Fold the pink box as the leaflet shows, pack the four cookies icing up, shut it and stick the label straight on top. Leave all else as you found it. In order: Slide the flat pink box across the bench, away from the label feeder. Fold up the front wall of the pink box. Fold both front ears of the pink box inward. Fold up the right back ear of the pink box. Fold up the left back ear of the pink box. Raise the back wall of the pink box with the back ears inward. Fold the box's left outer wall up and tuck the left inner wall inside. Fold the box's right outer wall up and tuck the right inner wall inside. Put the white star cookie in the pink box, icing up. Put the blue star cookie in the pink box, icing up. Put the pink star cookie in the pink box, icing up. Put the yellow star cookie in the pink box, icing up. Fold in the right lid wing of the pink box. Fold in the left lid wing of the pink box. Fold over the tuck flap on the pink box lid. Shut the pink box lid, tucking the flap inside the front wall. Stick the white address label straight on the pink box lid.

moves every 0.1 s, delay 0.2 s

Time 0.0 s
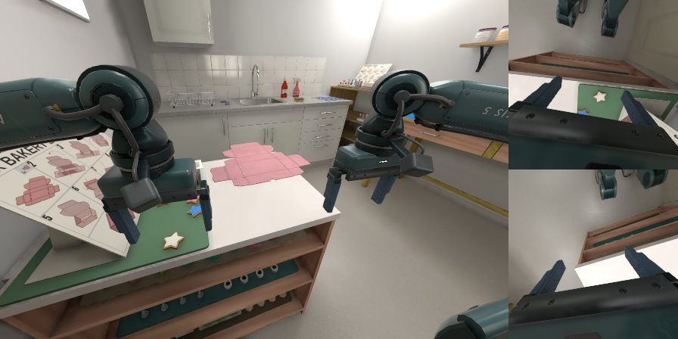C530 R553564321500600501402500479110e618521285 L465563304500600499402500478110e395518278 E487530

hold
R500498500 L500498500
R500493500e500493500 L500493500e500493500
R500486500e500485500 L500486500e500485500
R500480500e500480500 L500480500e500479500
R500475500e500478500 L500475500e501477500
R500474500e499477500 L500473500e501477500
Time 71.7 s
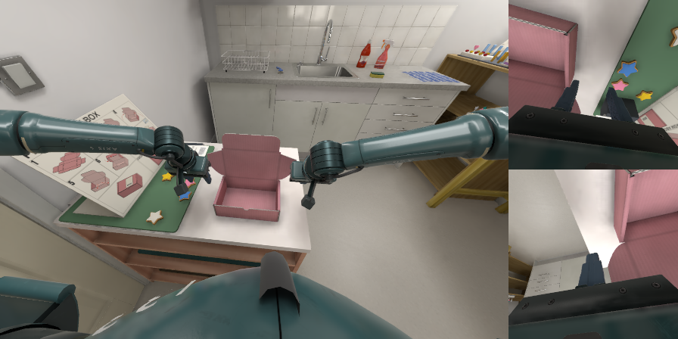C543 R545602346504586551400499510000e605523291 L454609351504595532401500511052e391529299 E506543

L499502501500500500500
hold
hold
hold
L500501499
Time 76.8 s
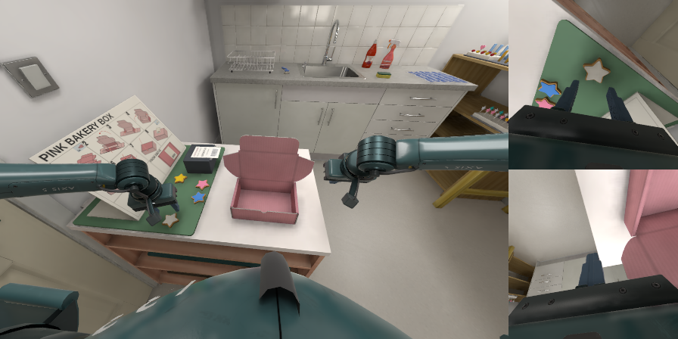C543 R562601344505587550400500510000e617524278 L428629331494598520404500474052e377542282 E506543

hold
hold
L500502500500500500497
L500502500500500500496
hold
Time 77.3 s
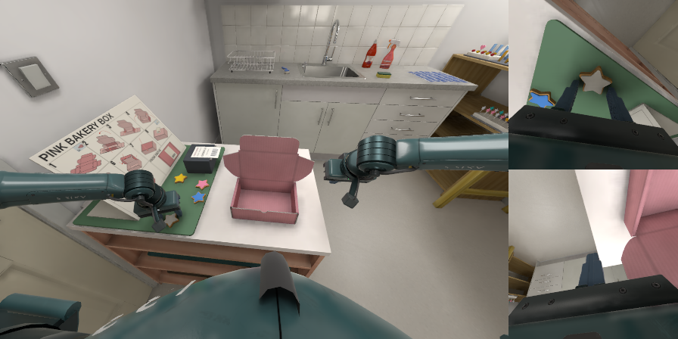C543 R562601344505587550400500510000e617524279 L428633332494598520404500474052e377543283 E506543

L500502500499500499497
hold
L500502500500500500497
hold
L501502500500500500497
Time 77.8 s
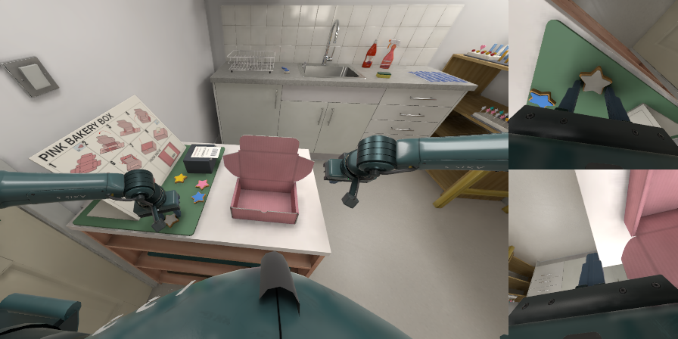C543 R562601344505587550400500510000e617524279 L428633332494598520404500474042e377543283 E506543

hold
L500502500500500500497
hold
L500502500500500500497
hold
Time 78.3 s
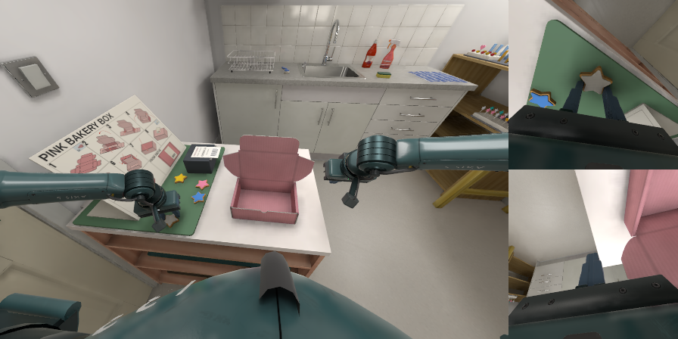C543 R562601344505587550400500510000e617524279 L428633332494598520404500474037e377543283 E506543

L500502500500500500497
hold
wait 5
L504487502
L510471504
L520459509500501500500
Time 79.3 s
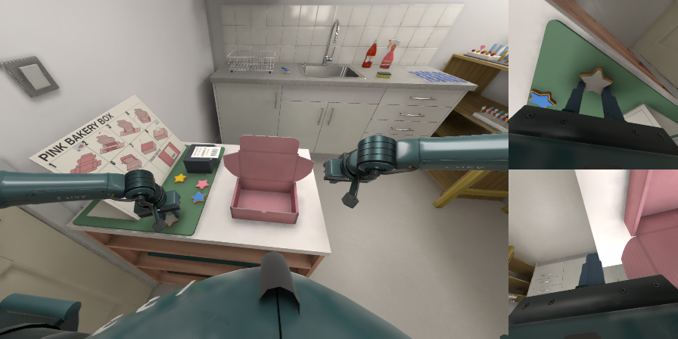C543 R562601344505587550400500510000e617524279 L428633331494598520404500474033e377543283 E506543

L529457512500502500500
L539463517502507500500
L547472521504512500500e525485532
L554483524505517500500e533487537
L558491524505519501500
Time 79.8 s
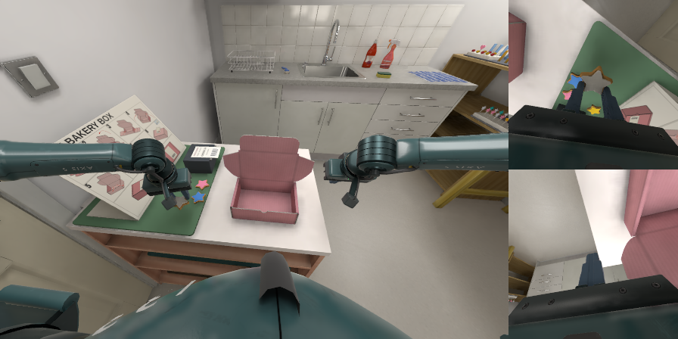C543 R562601344505587550400500510000e617524278 L446612339497597523401500483033e385536293 E506543

L561497518504517501500
L562499512502513500500
L563502504500508500500
L564503498498503500500
L564504494497501500500e557503523
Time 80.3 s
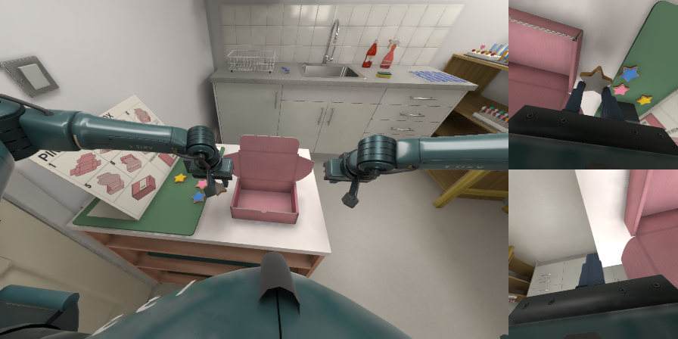C543 R562601344505587550400500510000e617524278 L475610348502596529400500509033e403534309 E506543

L563505493496500500500e559503518
L561507493497500500500
L557510493497500499500
L545519494498500499500
L531529495498500500500
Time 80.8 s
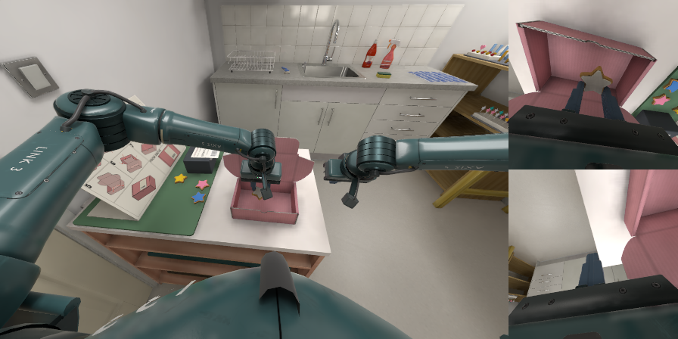C543 R562601344505587550400500510000e617524279 L509613345502597523401499511033e434537320 E506543

L517536496
L508538498
L502533499
L500525499
L500513500
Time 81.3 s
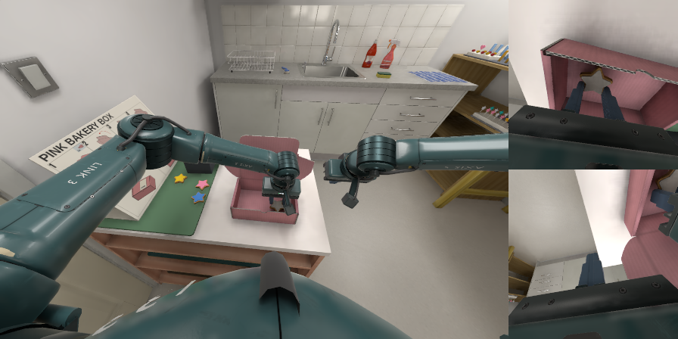C543 R562601344505587550400500510000e617524278 L521631342502598520401499510033e451550320 E506543

L500504500
hold
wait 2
L500500500500500500520
hold
hold
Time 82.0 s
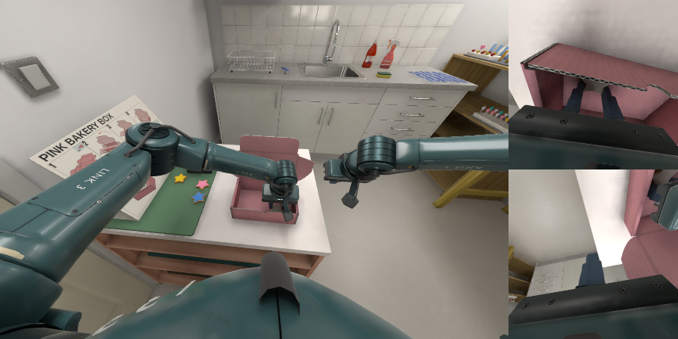C543 R562601344505587550400500510000e617524279 L521635342502598521401500511033e452551320 E506543

hold
hold
L500499500
L500496500
L499482500
L497466501
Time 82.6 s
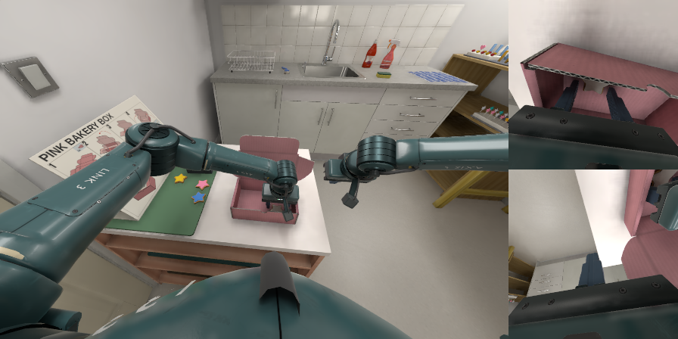C543 R562601344505587550400500510000e617524278 L521634342502598521401500511053e452551320 E506543

L491458503
L482460504501500500500
L467469505502500500500
L452480506503500500500
L441488507503500500500
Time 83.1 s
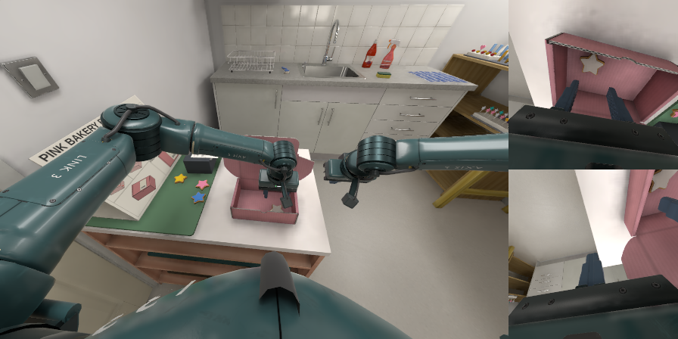C543 R562601344505587550400500510000e617524279 L517618343502598521401500511053e445542321 E506543

L436492508503500499500
L434494508503500500500
L435495507503499500500e444492476
L441496505501496500500
L447498504498493500500
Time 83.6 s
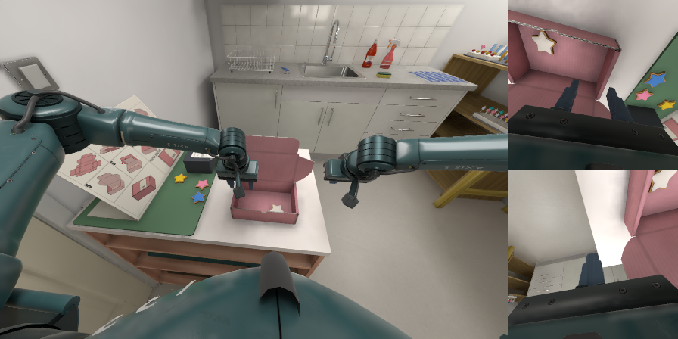C543 R562601344505587550400500510000e617524278 L483611347503596528401500511053e409535312 E506543

L457501502494487500500
L464504501491483500500
L470507500490482500500
L472512499490483499500
L475521499493488499500
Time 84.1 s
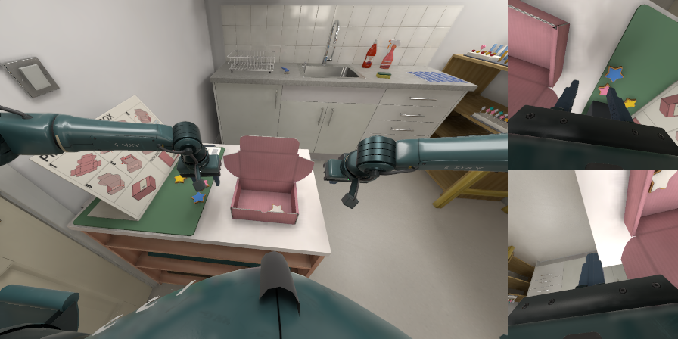C543 R562601344505587550400500510000e617524279 L458611349499598519401501490053e395535304 E506543

L479527500496494500500
L487519500
L496506500500499500500
L500500500
hold
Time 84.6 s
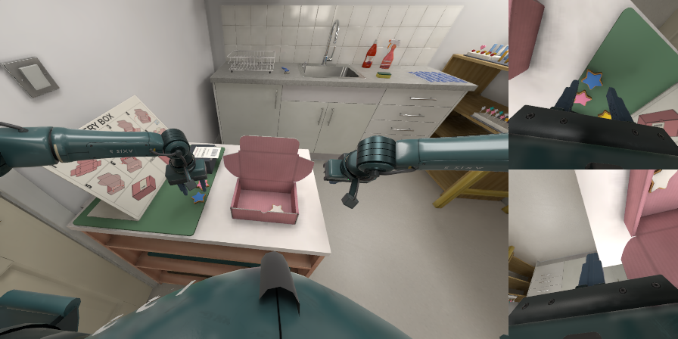C543 R562601344505587550400500510000e617524278 L448620348497599510403500475053e393539301 E506543

L500503500
L501517500
L501532500e508510507
L500534500
L500526500
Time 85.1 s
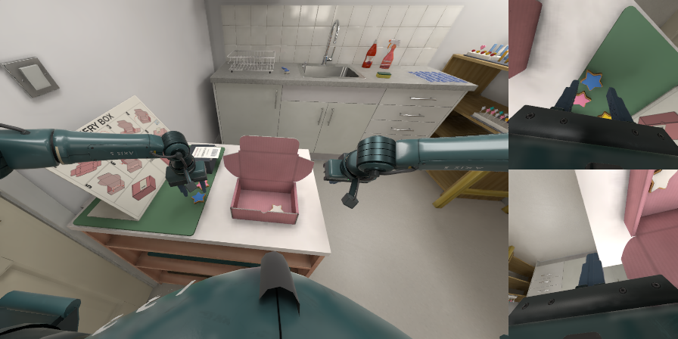C543 R562601344505587550400500510000e617524279 L448623348497599510403500474053e393541302 E506543

L500513499
L500504500
hold
L500502500500500500497
L500502500500500500496
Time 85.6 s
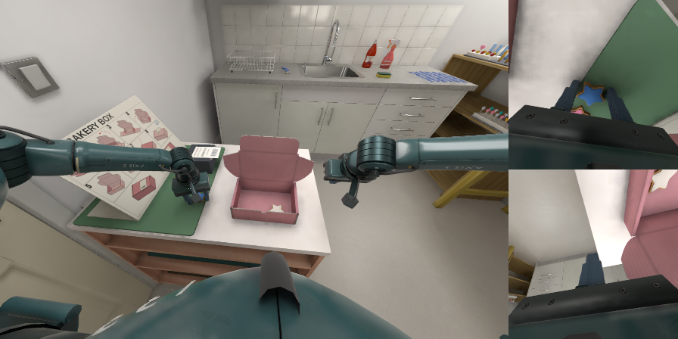C543 R562601344505587550400500510000e617524279 L448634348497599510403500474053e396545304 E506543

hold
L501502500500500499497
hold
L501502500500500499497
hold
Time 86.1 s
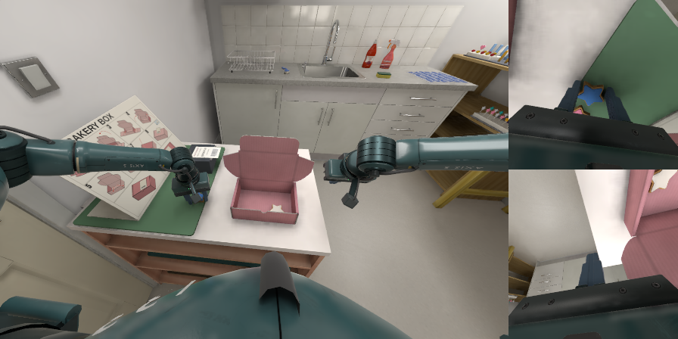C543 R562601344505587550400500510000e617524279 L448634348497599510403499474046e396544304 E506543

L500502500500500500497
hold
L500502500500500500497
hold
L500502500500500500497
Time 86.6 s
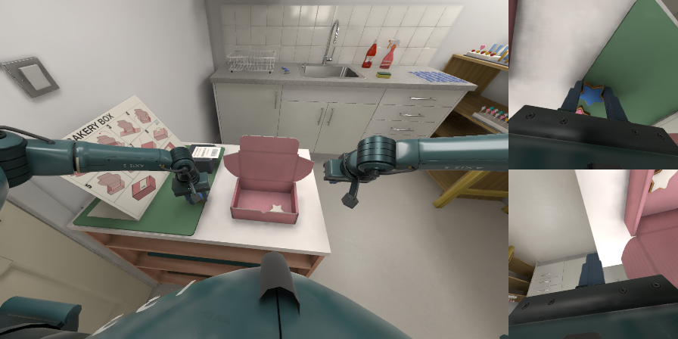C543 R562601344505587550400500510000e617524279 L448634348497599510403500474038e396544304 E506543

hold
L500502500500500500497
hold
hold
hold
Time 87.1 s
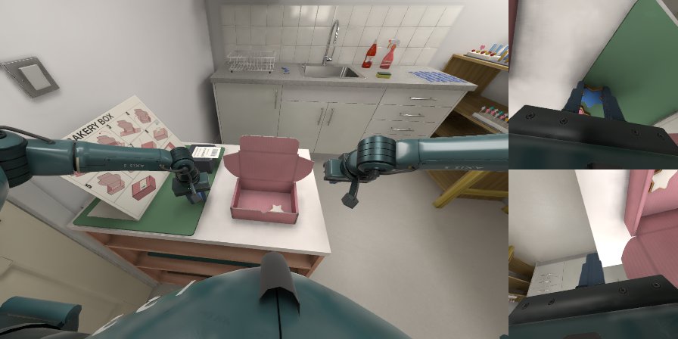C543 R562601344505587550400500510000e617524279 L448634348497599510403500474033e396545304 E506543

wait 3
L502485499
L506467499
L512454500501502500500
L517454500502504500500
L522463501505509500500
L526476501508514501497
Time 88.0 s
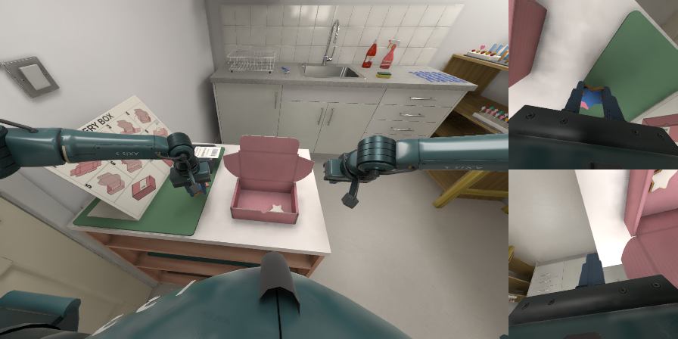C543 R562601344505587550400500510000e617524279 L453617348497599512403500477033e395538303 E506543

L529487501510518501496
L532494499509519501509e515493510
L540499494504515501500
L548503489499510501500
L555508484493505500500
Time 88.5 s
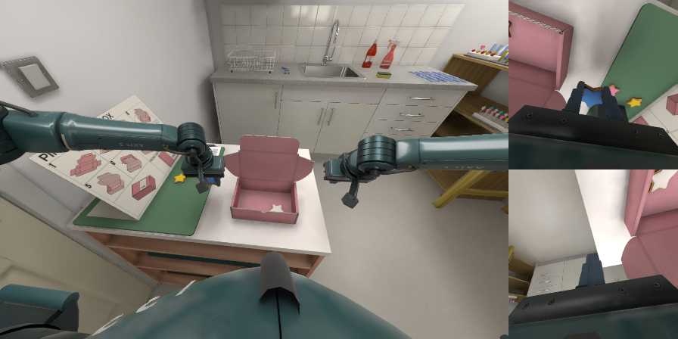C543 R562601344505587550400500510000e617524279 L467610348501597525400500504033e399534306 E506543

L555512481490502500500
L547521483491500500500
L534530487493500501500
L519537491496500500500
L508539495
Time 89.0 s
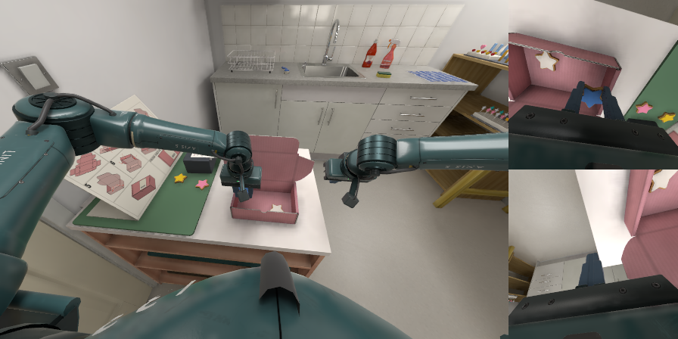C543 R562601344505587550400500510000e617524278 L494617340501599513401500511033e421537317 E506543

L502535498
L501526500
L500514500500500500500
L500505500
hold
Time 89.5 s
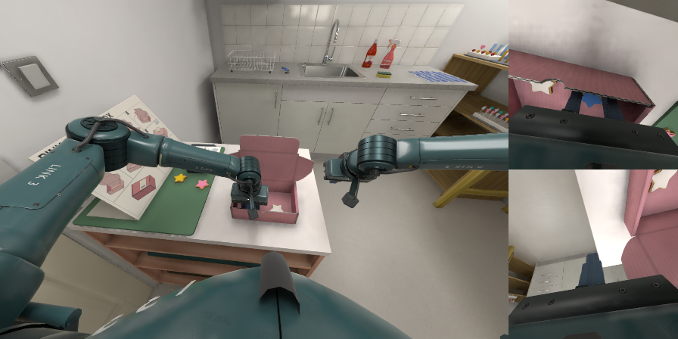C543 R562601344505587550400500510000e617524278 L497634338501599510401500511033e429548319 E506543

hold
L500500500500500500519
hold
L500499500
hold
hold
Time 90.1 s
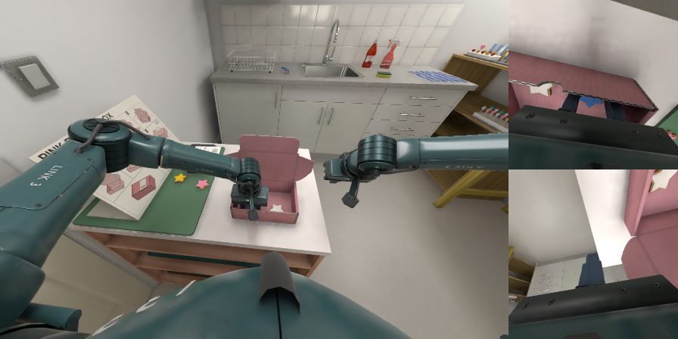C543 R562601344505587550400500510000e617524278 L497635338501599510401500511048e430549319 E506543

hold
L500497500
L499481503
L497464506e493476500
L490455509502500500500
L481456512505500500500
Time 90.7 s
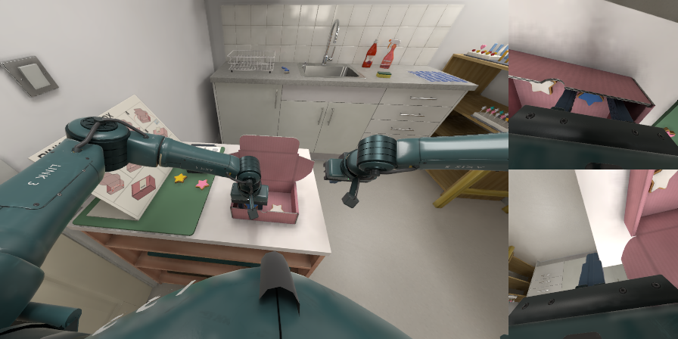C543 R562601344505587550400500510000e617524278 L497631338501599511401500511052e429547319 E506543

L465465514510500499500
L450473517515500498500
L440479519516500498500
L438482522515499499500
L440485528511498500500
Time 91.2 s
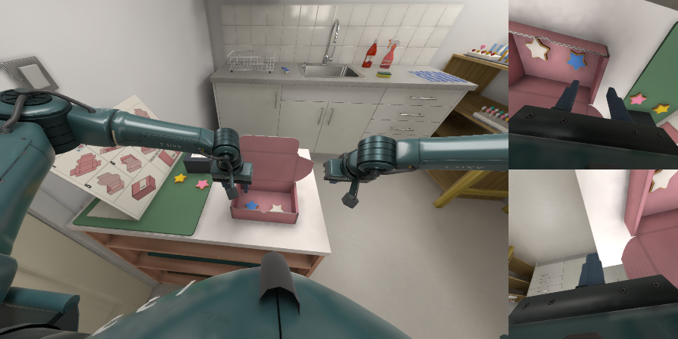C543 R562601344505587550400500510000e617524278 L480610346504596528401501511052e406533310 E506543

L446488533507496500500e468498474
L457492538505492500500e486496487
L468499538505487500500e499500499
L480510533504486500500
L489522525503489500500
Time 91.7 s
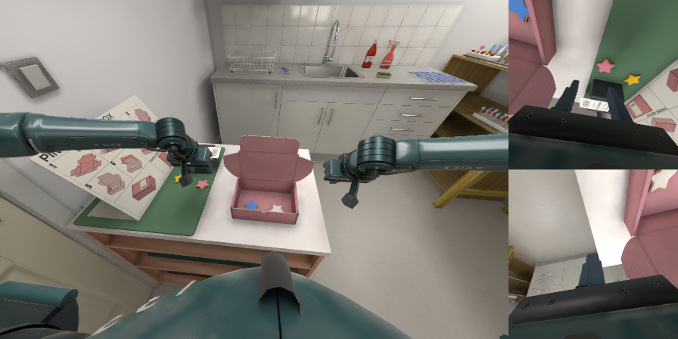C543 R562601344505587550400500510000e617524279 L452604363501590543400500502052e392533300 E506543

L494535515502493501500
L497540508
L499527503
hold
L501500500
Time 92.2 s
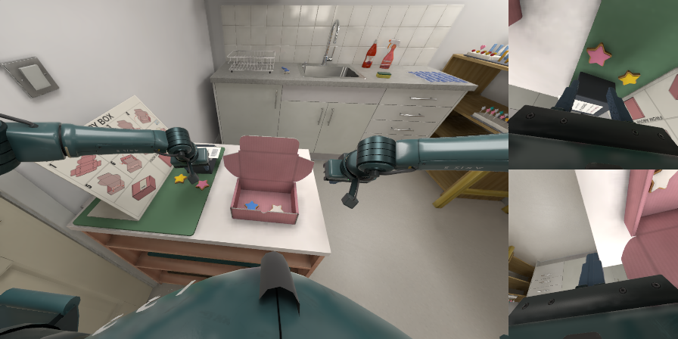C543 R562601344505587550400500510000e617524278 L447619372494589546401499488052e396540304 E506543

hold
L500503500
L500517500
L500532500
L499534500
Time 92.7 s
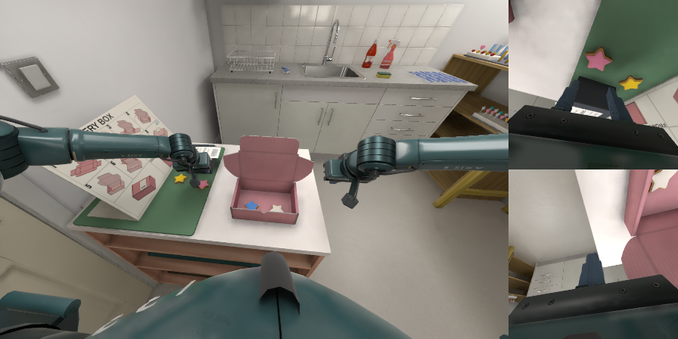C543 R562601344505587550400500510000e617524279 L447621373494588547401500488052e397542305 E506543

L499526501
L500513500
hold
hold
hold
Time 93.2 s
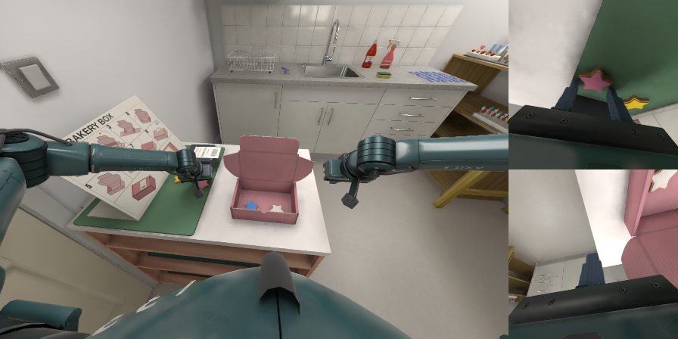C543 R562601344505587550400500510000e617524279 L447633373494588547401499488052e399547306 E506543

L500501500500500500497
hold
hold
L500501500500500500497
hold
L500501500500500500497
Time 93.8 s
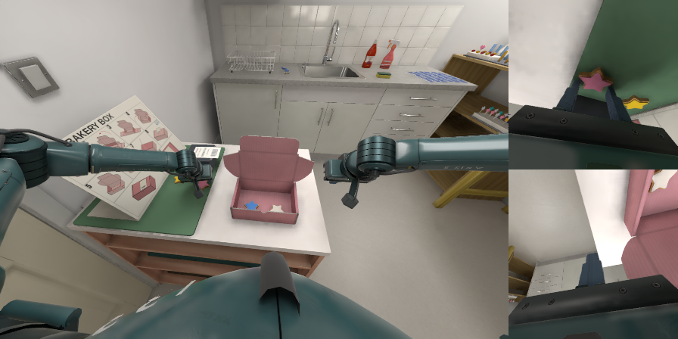C543 R562601344505587550400500510000e617524279 L447633373494588547401500488049e399547306 E506543

hold
L500501500500500500497
hold
L500501500499500500497
hold
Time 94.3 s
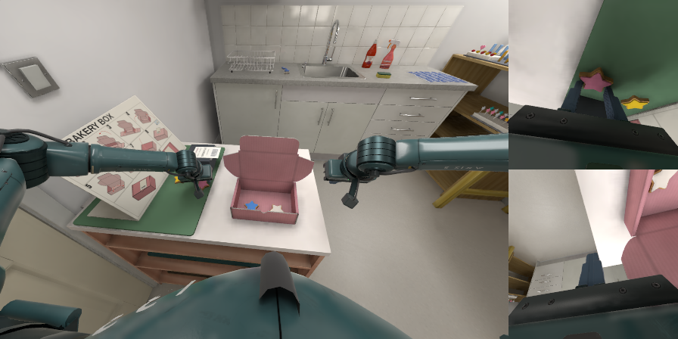C543 R562601344505587550400500510000e617524279 L447633373494588547401500488040e399547306 E506543

L500501500500500500497
hold
L500501500500500500497
hold
hold
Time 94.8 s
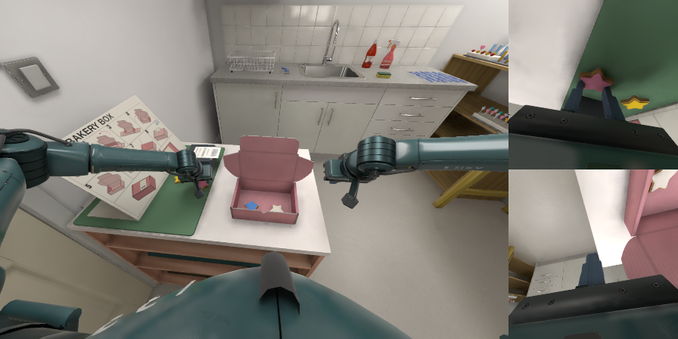C543 R562601344505587550400500510000e617524279 L447633373494588547401500488035e399547306 E506543

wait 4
L500485500
L500468500
Re500501500 L500453500e491475494
L500448498500501500500
L503450492499504500500
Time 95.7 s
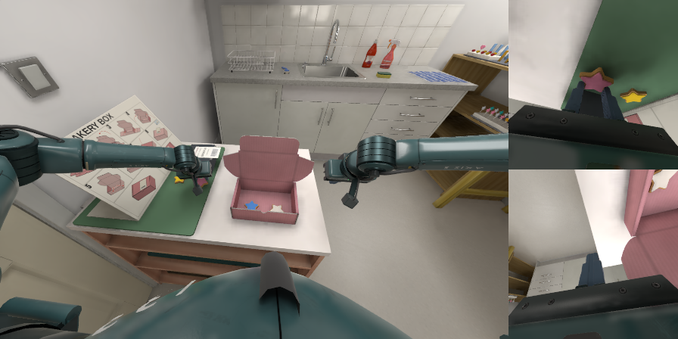C543 R562601344505587550400500510000e617524278 L447627373494588547401500488033e398544305 E506543

L507460484497507500500
L514476473496512500500
L522490465496514500500
L533501463496511500500
L543507466498507500500e516497514
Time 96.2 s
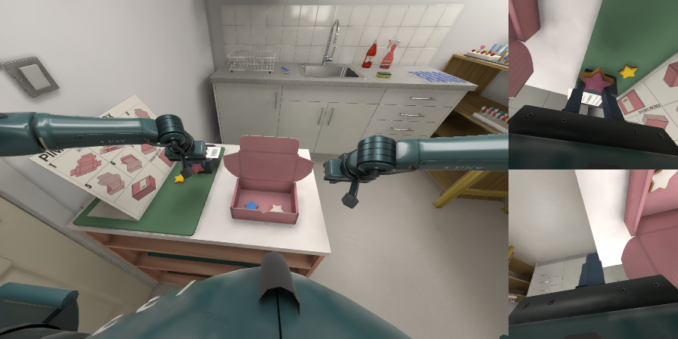C543 R562601344505587550400500510000e617524279 L450604366499590544400500499033e392533300 E506543

L552510475499504500500
L556509486501501500500
L560509496
L561508503502500499500
L562507507502500499500
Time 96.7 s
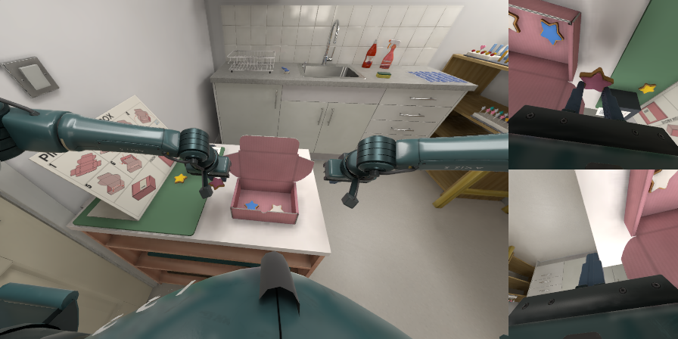C543 R562601344505587550400500510000e617524279 L477607350504591542401500511033e408534312 E506543

L561507507502500500500
L559509507503500500500
L554513507
L542522506502501499500
L529530506
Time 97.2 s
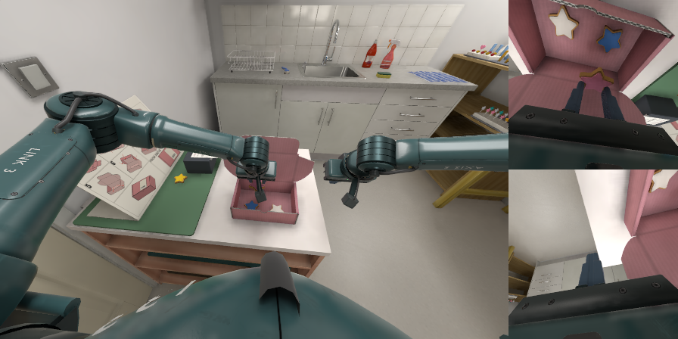C543 R562601344505587550400500510000e617524279 L509612354504589546401499510033e439540321 E506543

L515536505
L506537504
L502532503
L501524501
L500513500
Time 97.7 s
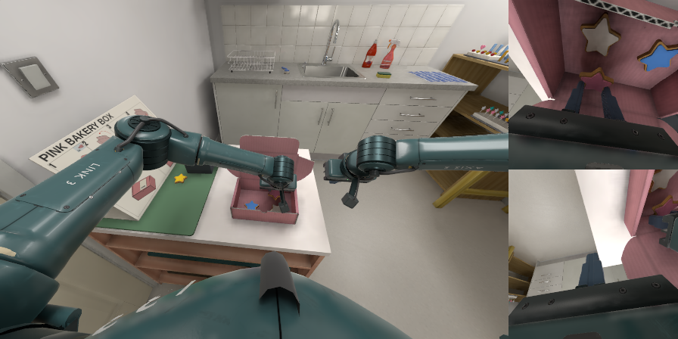C543 R562601344505587550400500510000e617524279 L520627356505588546401500511033e449549320 E506543

hold
L499500501
hold
hold
hold
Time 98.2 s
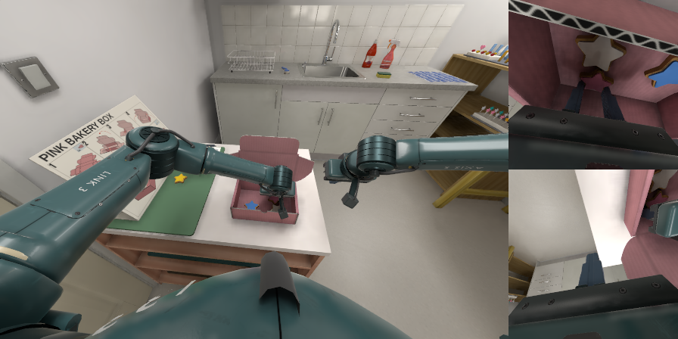C543 R562601344505587550400500510000e617524279 L521634356505588547401500511033e451553320 E506543

L500500500500500500519
L500499500
hold
hold
hold
hold
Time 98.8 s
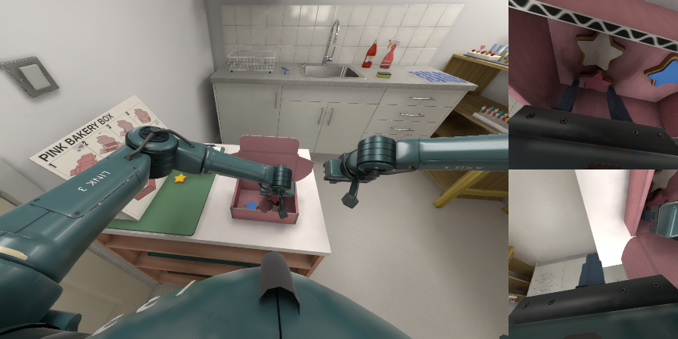C543 R562601344505587550400500510000e617524278 L521634356505588547401500511052e451553320 E506543

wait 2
L499490498
L498472494
L493459491
L484456489499500500500
Re500500500 L469463490497499500500e466470500
L453474493495499501500
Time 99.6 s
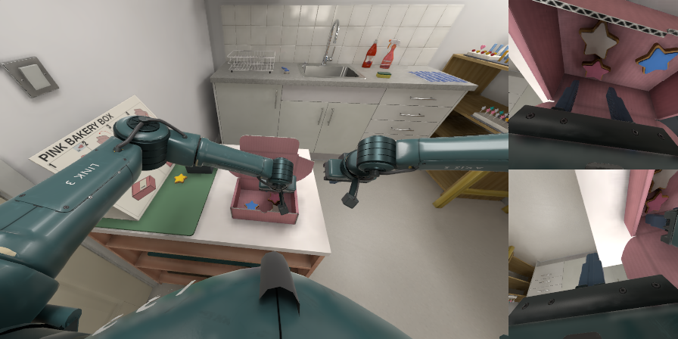C543 R562601344505587550400500510000e617524279 L518621354505588547401500511052e444544321 E506543

L440483495494500501500
L432489496493500501500
L428491497493500501500
L428492499493500501500
L431491505494500501500
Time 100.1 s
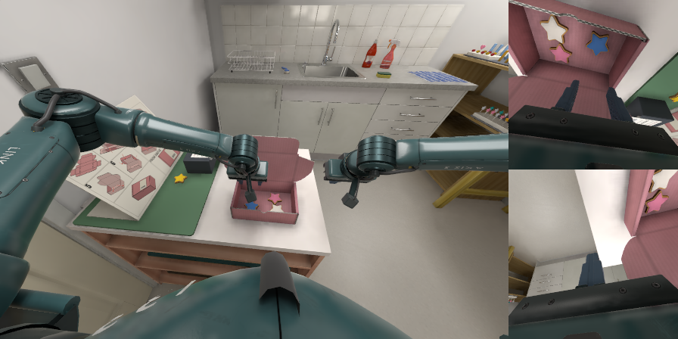C543 R562601344505587550400500510000e617524278 L494610350505592539401500511052e421535317 E506543

L433490515496500501500
L436491524497498501500
L437494530497495501500e475498478
L439497532497493501500
L440500531496491500500
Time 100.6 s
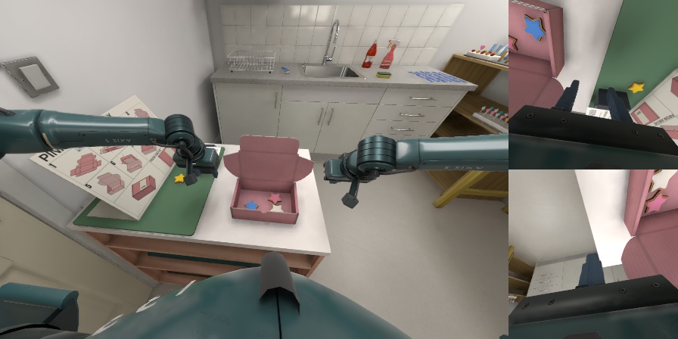C543 R562601344505587550400500510000e617524278 L454604357503595530400500509052e391533299 E506543

L446508527496490500500
L455517522497491501500
L469528515498494501500
L482539509
L491535504
